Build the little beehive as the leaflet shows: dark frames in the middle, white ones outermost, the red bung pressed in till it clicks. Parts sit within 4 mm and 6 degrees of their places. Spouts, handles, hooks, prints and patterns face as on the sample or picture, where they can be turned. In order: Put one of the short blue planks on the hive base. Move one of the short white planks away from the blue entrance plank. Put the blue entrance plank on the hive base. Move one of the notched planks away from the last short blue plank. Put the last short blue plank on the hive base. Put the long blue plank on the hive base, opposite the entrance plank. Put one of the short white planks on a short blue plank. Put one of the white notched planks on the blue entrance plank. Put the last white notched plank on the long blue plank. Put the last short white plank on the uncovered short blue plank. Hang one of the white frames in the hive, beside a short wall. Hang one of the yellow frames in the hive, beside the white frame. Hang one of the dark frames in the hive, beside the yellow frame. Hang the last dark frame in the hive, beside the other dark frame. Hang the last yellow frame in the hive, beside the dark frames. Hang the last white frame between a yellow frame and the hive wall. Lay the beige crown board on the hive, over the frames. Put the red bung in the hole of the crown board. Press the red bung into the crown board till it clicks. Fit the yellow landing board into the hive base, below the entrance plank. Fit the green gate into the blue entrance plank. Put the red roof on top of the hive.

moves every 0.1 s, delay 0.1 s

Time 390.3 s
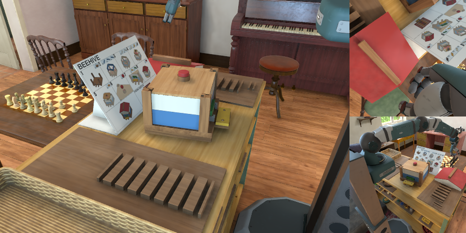C532 R502569598498560580449568448010t517549621i523571600m505577606e574490512

hold
hold
R500501500
R500506500e501505500
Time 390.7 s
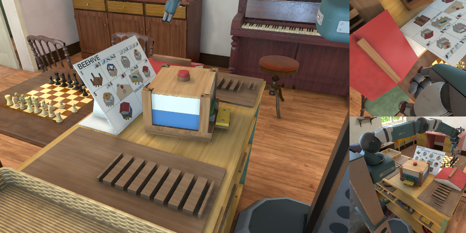C532 R501568599498559580448568448010t517549621i523571600m505577606e574492512

R500512500e501511499
R500517500e501517500
R500521500e500520500
R500525500e500523500
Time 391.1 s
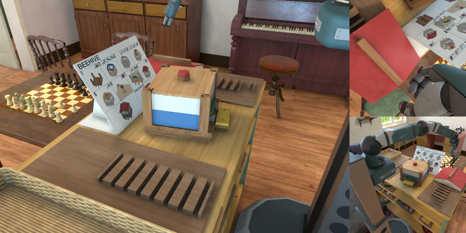C532 R502575599498559581448568448010t517549621i523571600m505577606e574498512

R500522500e500520500
R500516500e500516499
R500515500e500516500
R500517499e500517500
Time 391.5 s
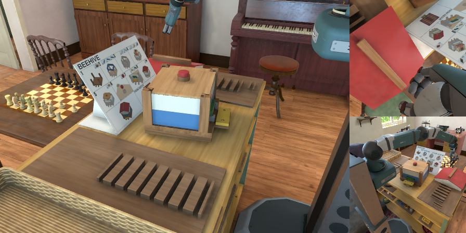C532 R502584599498559581448568448010t517549621i523571600m505577606e574506512

R500518500e501517499
R500518500e500518500
R500518500e501518499
R500519500e501519499
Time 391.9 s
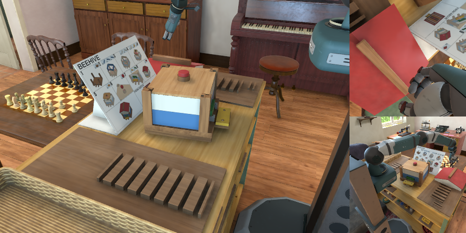C532 R502592599498559581448568448010t517549621i523571600m505577606e574514512

R500521500e501521500
R500521500e501520499
R500519500e500519500
R500516500e500517499
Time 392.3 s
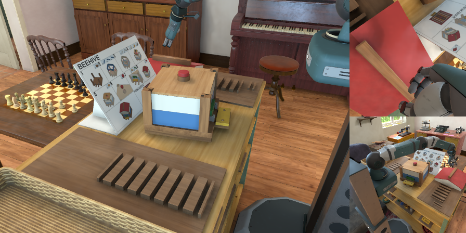C532 R502600599498559581448568448010t517549621i523571600m505577606e574521512

R500519500e501519499
R500521500e501521500
R500520500e500520499
R500517500e500518500
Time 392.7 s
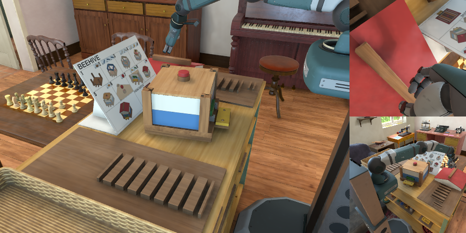C532 R502609599498559581448568448010t517549621i523571600m505577606e574531512

R500514499e500515500
R500509500e501511500
R500504500
hold
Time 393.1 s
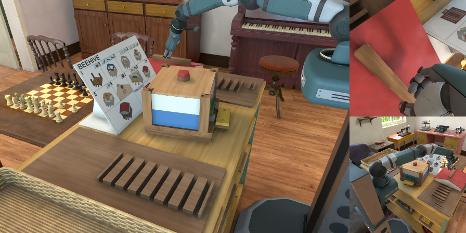C532 R502613599498559581448568448010t517549621i523571600m505577606e574536512

hold
hold
Rt499494502
Rt498479504
hold
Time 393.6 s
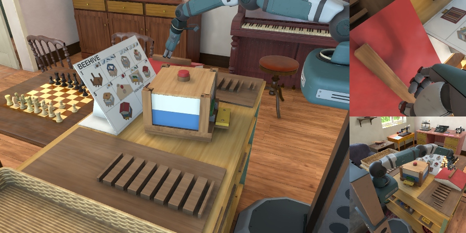C532 R502613599498559581448568448013t516546622i523571600m505577606e574536512

hold
Rt500494500
hold
hold
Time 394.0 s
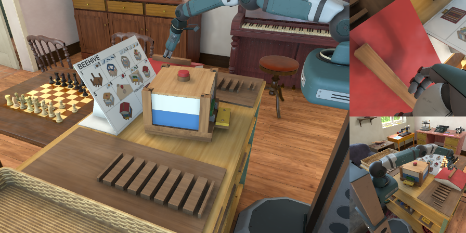C532 R502613599498559581448568448031t515528624i523571600m505577606e574536512

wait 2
R499506498
R499513497500501501500
R499517498
R500517500
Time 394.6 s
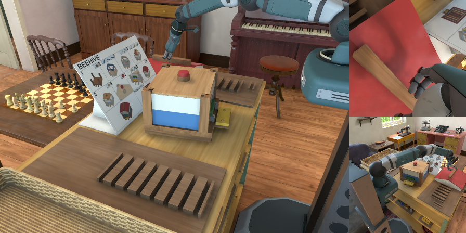C532 R501616598498559580447568449031t515527624i523571600m505577606e574538512

R500516500
R500515500
R500511501
R501508502
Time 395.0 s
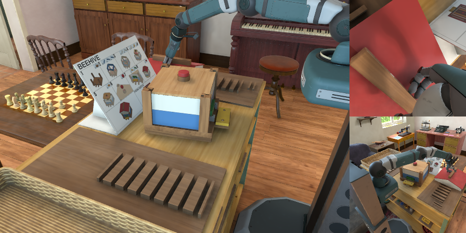C532 R501623598498559580447568449031t515527624i523571600m505577606e573543513

hold
R501501502
hold
hold
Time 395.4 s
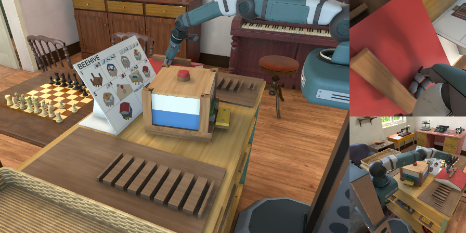C532 R501624598498559581447568449032t515527624i523571599m505577606e574544513

Rt501516499
Rt505533489
Rt506536484
Rt507538476
Rt507538474
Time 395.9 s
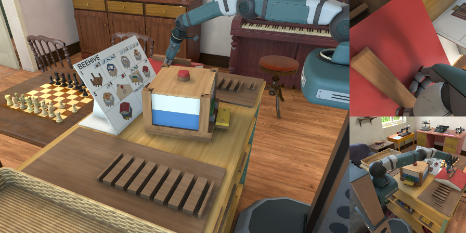C532 R502624599498559581447568449021t516540623i523573599m505578605e574544513

Rt507537474
Rt506537473
R500503499
Rm500495501
